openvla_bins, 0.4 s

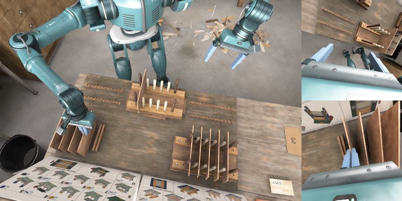R -274 129 789, -4 65 76, -98 -16 9, 2. L 275 -153 743, -28 59 76, -96 -19 -20, 110. Base. Camera 874, 0 -44 -90

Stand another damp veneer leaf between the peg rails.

129 122 117 128 128 128 0 128 128 128 128 128 128 254 128 128 128
